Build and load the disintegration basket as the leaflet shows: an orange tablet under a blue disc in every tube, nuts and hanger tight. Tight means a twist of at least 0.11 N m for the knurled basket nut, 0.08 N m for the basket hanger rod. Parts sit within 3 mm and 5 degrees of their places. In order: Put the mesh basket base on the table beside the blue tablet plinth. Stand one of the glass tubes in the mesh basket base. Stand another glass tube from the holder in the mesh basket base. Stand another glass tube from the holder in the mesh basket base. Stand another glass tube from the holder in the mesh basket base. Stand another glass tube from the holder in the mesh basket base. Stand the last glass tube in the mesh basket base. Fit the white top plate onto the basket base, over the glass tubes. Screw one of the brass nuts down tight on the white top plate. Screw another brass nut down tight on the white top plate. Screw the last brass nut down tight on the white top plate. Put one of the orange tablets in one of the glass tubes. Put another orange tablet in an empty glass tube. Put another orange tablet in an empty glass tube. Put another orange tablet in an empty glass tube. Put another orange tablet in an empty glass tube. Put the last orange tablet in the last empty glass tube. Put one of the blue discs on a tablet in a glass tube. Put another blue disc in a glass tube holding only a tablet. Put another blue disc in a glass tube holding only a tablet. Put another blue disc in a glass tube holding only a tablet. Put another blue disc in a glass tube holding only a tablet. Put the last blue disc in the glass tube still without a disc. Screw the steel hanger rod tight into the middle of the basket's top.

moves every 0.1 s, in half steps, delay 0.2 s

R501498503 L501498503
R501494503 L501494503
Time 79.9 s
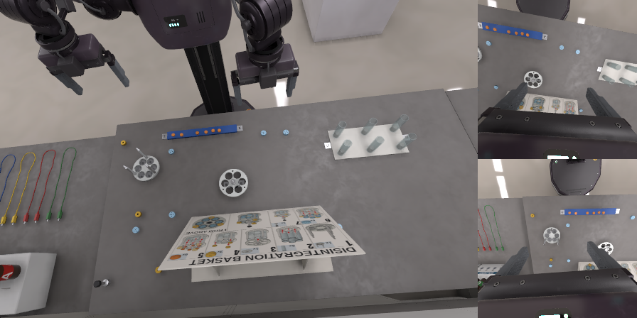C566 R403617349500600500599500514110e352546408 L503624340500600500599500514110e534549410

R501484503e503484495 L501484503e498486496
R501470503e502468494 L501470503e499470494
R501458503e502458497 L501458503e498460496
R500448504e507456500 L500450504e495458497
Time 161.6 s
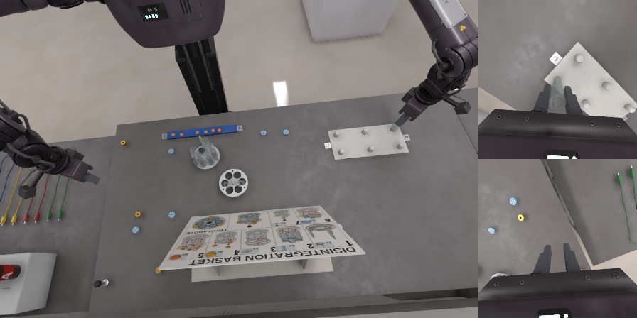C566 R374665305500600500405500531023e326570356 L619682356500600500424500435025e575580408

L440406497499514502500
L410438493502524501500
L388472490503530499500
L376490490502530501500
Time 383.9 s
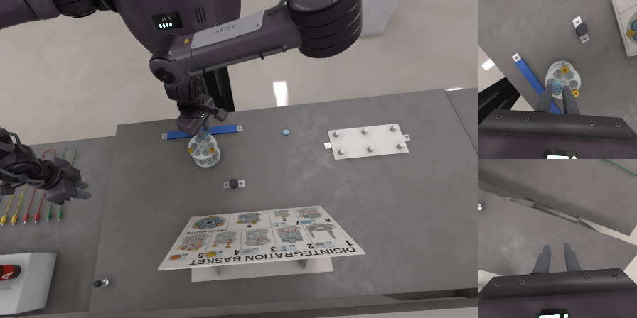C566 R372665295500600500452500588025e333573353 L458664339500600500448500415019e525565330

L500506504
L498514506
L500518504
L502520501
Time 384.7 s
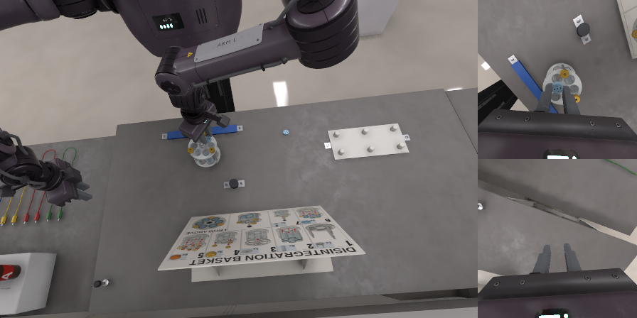C566 R373665295500600500452500588025e334573353 L459670338500600500448500415019e524569329

hold
hold
hold
L502510504
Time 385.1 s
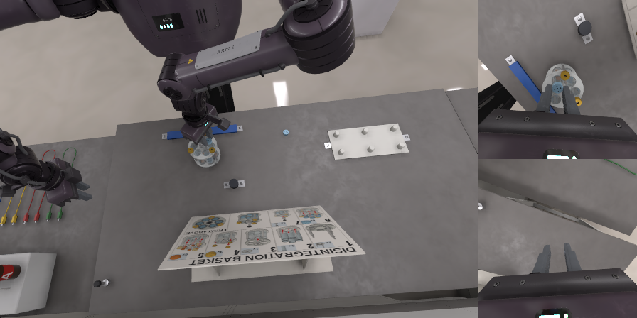C566 R372665295500600500452500588025e334573353 L458673338500600500448500415019e523570329

L502522504
L501524503
L501520503
L501518503
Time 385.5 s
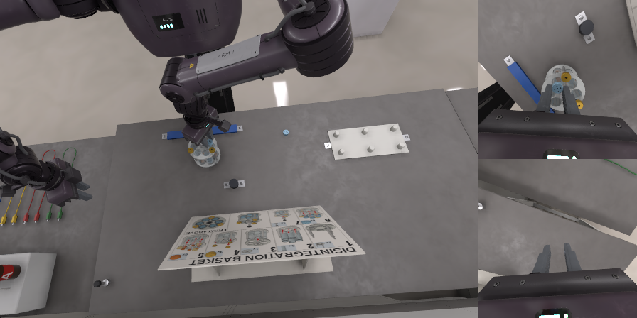C566 R373665295500600500452500588025e334573353 L458676338500600500448500415019e523573328

L501516503
L502512504
L503508502500500500505
L502504501
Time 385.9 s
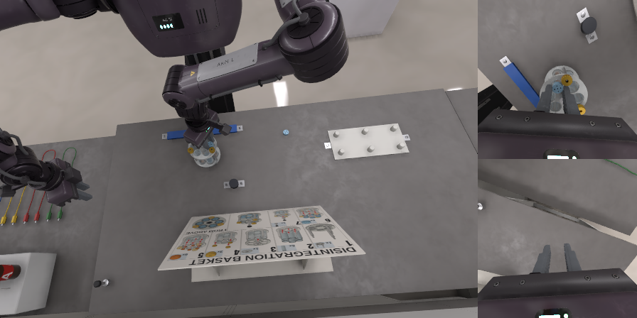C566 R373665295500600500452500588025e334573353 L458680339500600500448500415019e522575328

hold
hold
hold
hold
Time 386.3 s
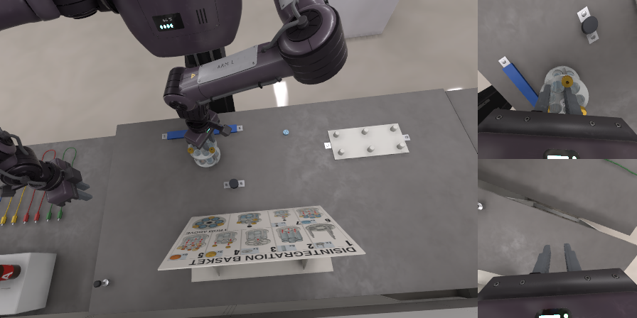C566 R373665295500600500452500588025e334573353 L458681338500600500448500415024e522576328

hold
L502482501
L505466503499502502500
L524450511499516502500e528458508
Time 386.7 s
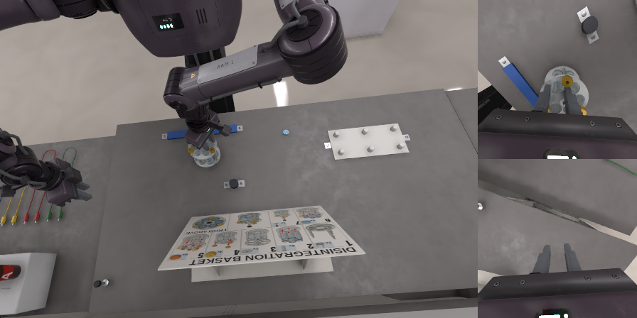C566 R373665295500600500452500588025e334573353 L458679338500600500448500415024e522575328

L550442518500532500507
L581470525500552500500
L605508533500568500500
L612526536500572500500
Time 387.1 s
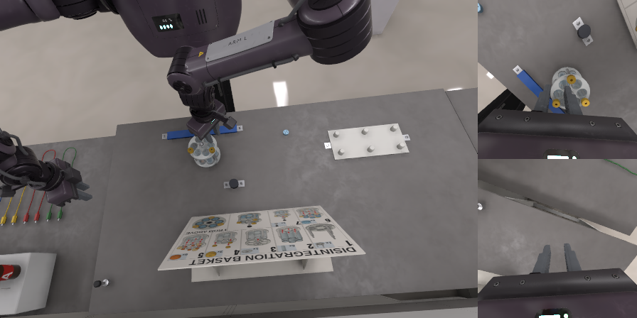C566 R372665295500600500452500588025e334573353 L469670341500600500429499430028e533565332

L612530536500572500500
L610530536500574500500e607524563
L610530536498574499500e617540584
L610530536498572499500e606526598
